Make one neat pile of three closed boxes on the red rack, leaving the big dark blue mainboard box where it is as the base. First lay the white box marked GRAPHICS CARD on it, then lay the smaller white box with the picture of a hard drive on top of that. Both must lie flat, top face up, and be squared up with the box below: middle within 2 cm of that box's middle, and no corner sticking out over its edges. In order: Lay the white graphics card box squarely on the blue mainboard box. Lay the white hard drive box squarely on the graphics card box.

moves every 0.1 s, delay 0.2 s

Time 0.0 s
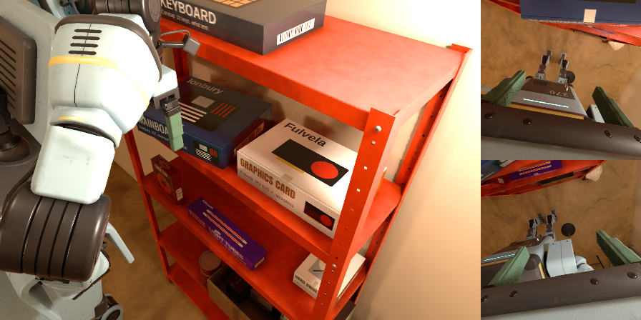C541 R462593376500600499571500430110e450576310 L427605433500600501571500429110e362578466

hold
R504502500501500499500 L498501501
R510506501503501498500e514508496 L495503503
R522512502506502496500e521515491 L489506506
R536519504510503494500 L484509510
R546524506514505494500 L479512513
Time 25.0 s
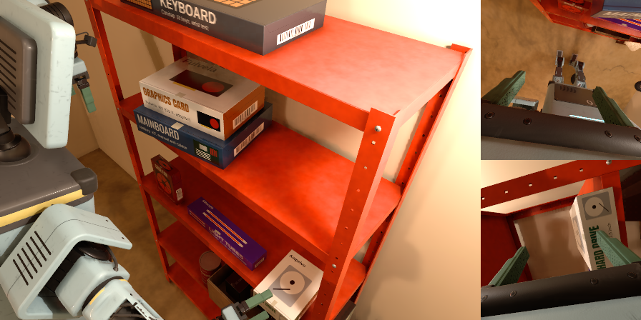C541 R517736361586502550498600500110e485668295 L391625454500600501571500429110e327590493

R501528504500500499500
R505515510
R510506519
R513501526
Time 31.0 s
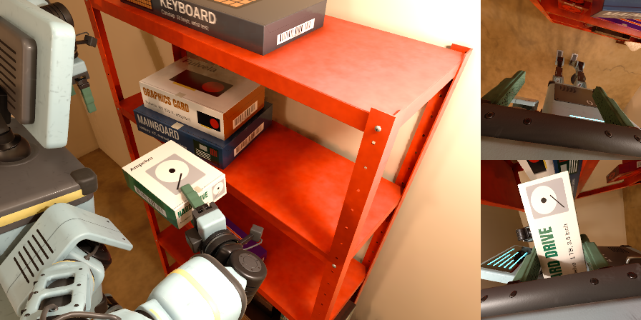C541 R471631378446502584502600499059e450599282 L391625454500600500571500429110e327590493

R513455527502495501500
R516461532502496502500
R521467536503497502500e532495529
R525475540503498501500e532493536
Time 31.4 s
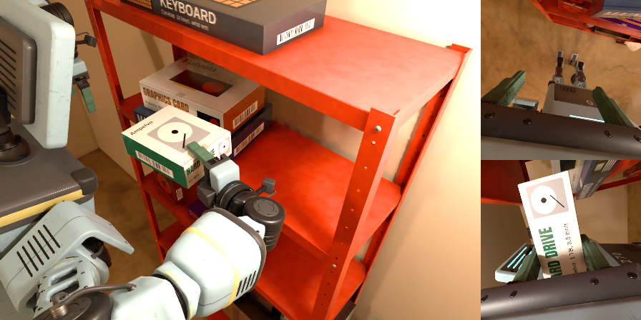C541 R477611392438503579502600498059e459597289 L391625454500600501571500429110e327590493

R527482543502499501500e531494541
R529490544e530495544
R529494545e527497546
R530497545e525499549
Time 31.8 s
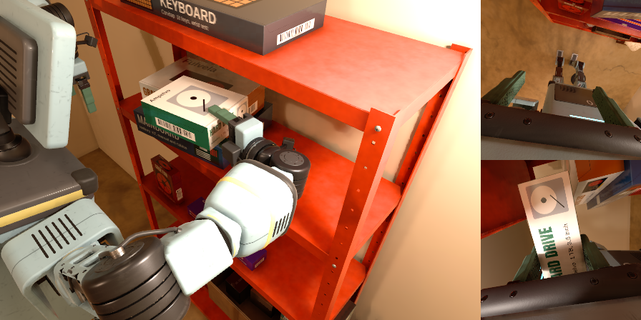C541 R489605410436502577502600499059e472593307 L391625454500600501571500429110e327590493

R529500545e525504550
R526498544e523510543
R521500541e523516538
R514504537e520517533
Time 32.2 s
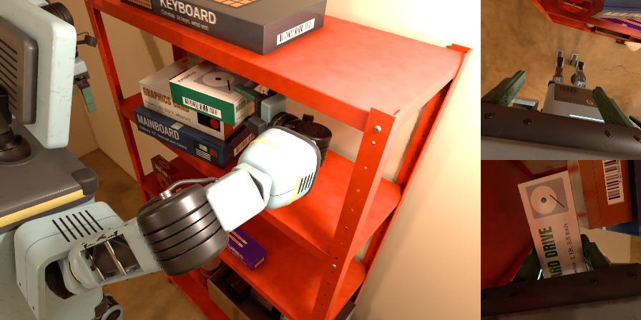C541 R500605427436502577502600499059e482594328 L391625454500600501571500429110e327590493

R507503534e512511529
R503503527e509510521
R500503519e509511513
R500500509
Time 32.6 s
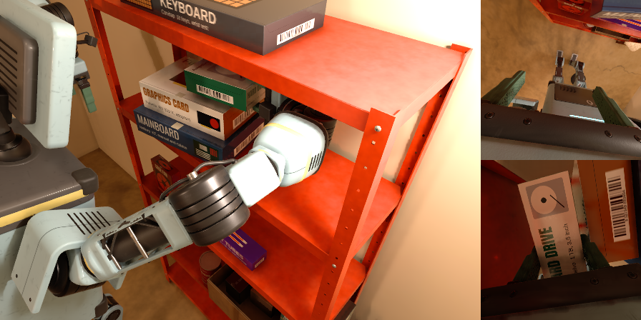C541 R504607442436502577502600499059e488599341 L391625454500600500571500429110e327590493

hold
hold
R500498499502500502500
R499499500502500503500
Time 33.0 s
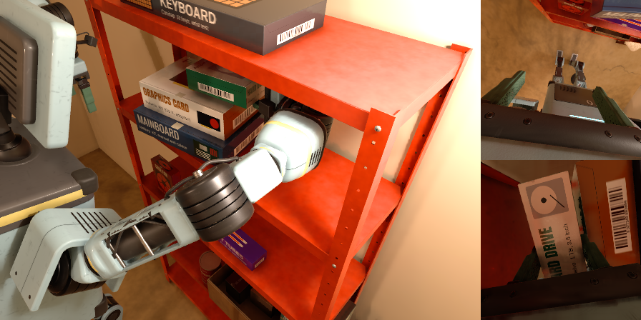C541 R504607444437502577502600499059e489600342 L391625454500600500571500429110e327590493

R496502503503499503500
R493506505503498502500
R494509504
R497508502
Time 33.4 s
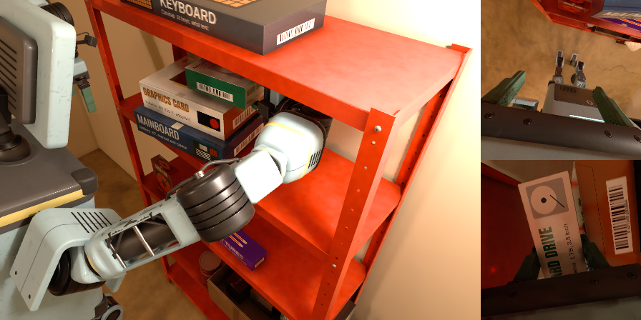C541 R502609445436500576501600500059e490601343 L391625454500600500571500429110e327590493

R499504500501500502500
hold
hold
hold
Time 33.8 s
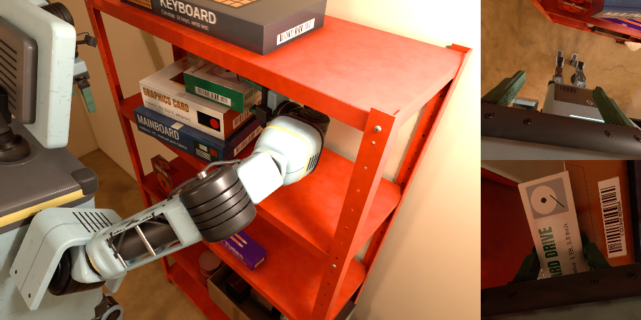C541 R502612446435500576500600500059e490602343 L391625454500600500571500429110e327590493

R500500500500500500539
hold
hold
R500502500
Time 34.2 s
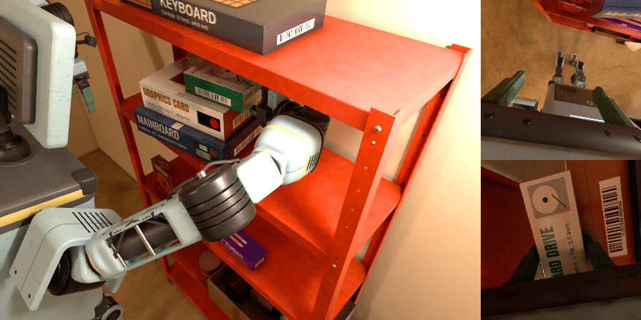C541 R501611446435501576501600500082e490602343 L391625454500600500571500429110e327590493

hold
hold
R503500498
R508499494
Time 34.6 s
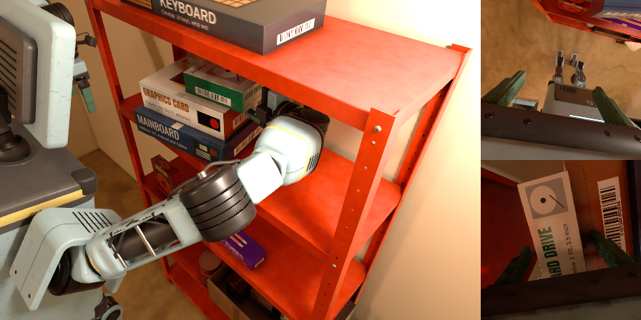C541 R502612446435500576500600500098e490602343 L391625454500600500571500429110e327590493

R515499488
R522498483
R522496484506498498500
R515492490516496495500
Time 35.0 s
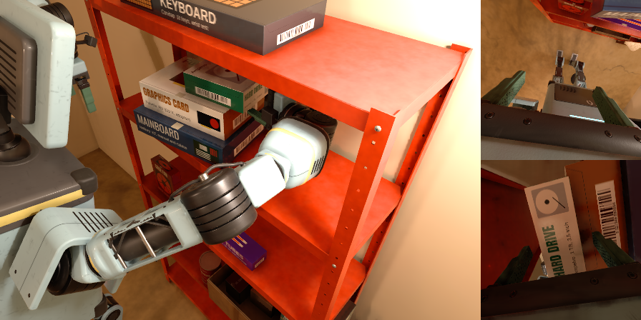C541 R508612441435500576500600500098e491604342 L391625454500600500571500429110e327590493

R509491496526496490500
R505491500532496484500
R502494500534497477500
R499499500532499470500
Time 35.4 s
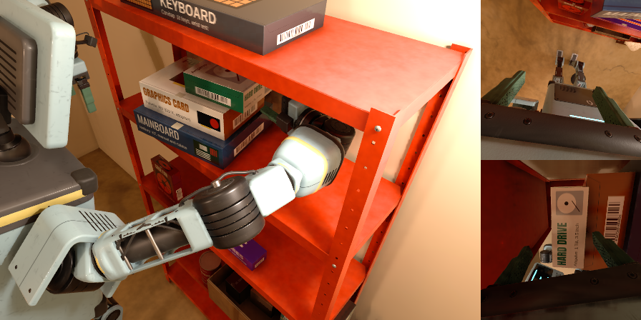C541 R513608439429484568518590540098e495612347 L391625454500600500571500429110e327590493

R498503500529500466500
R497505500527499464500
R496507500526497464500
R497507500525496465500e499503515
